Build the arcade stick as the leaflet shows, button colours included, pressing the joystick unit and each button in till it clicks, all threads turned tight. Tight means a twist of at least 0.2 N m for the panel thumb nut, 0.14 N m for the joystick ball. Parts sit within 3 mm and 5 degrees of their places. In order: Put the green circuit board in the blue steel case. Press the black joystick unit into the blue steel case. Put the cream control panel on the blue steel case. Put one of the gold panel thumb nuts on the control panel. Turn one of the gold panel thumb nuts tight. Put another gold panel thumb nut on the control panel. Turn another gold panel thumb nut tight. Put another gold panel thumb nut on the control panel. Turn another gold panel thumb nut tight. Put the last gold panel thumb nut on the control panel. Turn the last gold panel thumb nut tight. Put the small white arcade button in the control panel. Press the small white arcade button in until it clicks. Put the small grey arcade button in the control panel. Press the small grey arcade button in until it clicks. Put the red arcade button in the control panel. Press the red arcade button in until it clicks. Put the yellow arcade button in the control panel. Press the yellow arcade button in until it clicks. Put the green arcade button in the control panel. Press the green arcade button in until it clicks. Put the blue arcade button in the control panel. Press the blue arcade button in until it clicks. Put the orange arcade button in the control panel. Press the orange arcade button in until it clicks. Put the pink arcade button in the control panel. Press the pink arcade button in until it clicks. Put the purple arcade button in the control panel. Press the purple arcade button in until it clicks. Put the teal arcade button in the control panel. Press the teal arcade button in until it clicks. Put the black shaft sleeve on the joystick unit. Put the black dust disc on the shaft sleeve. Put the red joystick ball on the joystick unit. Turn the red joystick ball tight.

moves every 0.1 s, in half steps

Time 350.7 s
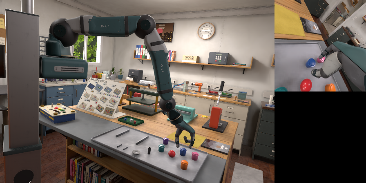C509 R568596461500600500600500505028t515517624i515577625m506544574e506462454

hold
hold
R501502502507510498500
R503504503515520498500
R501504502517524499500
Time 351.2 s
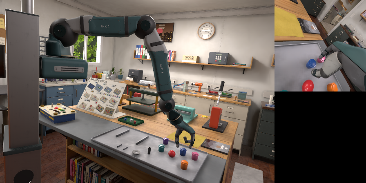C509 R569596462500600505600500498028t515517624i515577625m506544574e506462454

R501504504518524497500
R501506504520524498500
R503508505520524498500
R503510503518522497500
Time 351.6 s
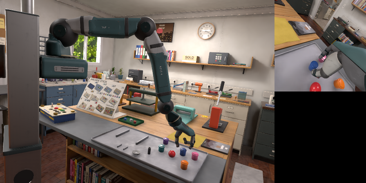C509 R569597463504598519598500480028t515517624i515577625m506544574e506464454

R501514502513516498500t500505500i500496500
R499518502507510498500
R500522500i500496500
R500514500500500500500t500504500i500496500
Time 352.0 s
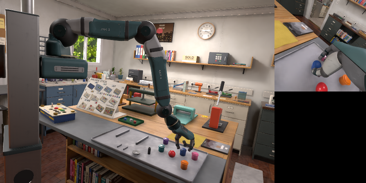C509 R570601464507597525596500472022t515521624i515573625m506544574e507468454

Ri500496500
R500500500t500504500i500496500
Rt500504500i500496500
Rt500501500i500496500
Rt500502499i500497499
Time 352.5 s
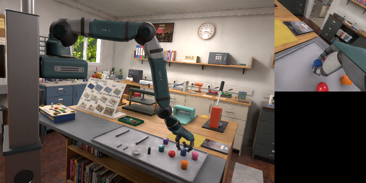C509 R570601464507597525596500472017t515524625i515569626m506544574e507469454

Rt500506498i500494498m500500497
Rt501510498i501492498
Rm500500497
Rm500500497
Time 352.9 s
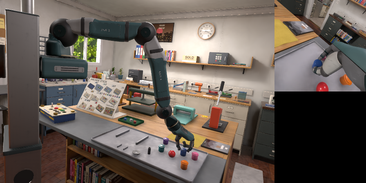C509 R570602464507597525596500472016t516525624i515568625m506544571e507469454

R500496500t500509498i501491498m500500497
R500480500i501490498m500500497
R500458500m500500497
R495436503m500500497
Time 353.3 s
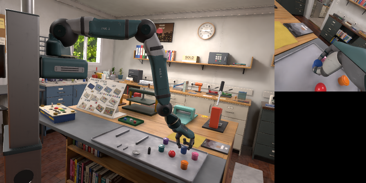C509 R570597464507597525596500472015t515526624i516568625m507544568e506465454

R484424510500498500500m500500497
R461430526500494500500
R435446541499492502500m500500497
R419470553499488502500
